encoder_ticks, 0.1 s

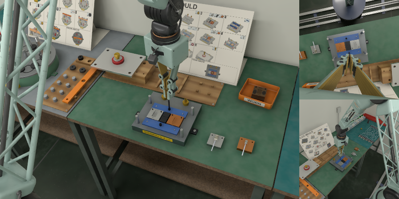R joints 11 27 121 0 32 7, 642 -120 908, 0 0 -100, 32 95 0, 3. Torso joints 34. Base. Camera -55 -458 1672, 60 36 -72, 44 -90 -9
2175,2356,3424,2052,2411,2128,3,34,0,0,2048

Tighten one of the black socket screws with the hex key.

2176,2356,3426,2051,2409,2366,0,34,0,0,2048
